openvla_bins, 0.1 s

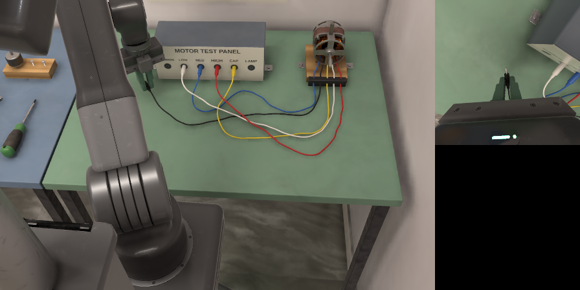R -186 -159 1220, 6 63 77, 88 -39 25, 10. Camera 1699, -6 -63 -77

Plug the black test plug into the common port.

134 126 129 129 142 145 0
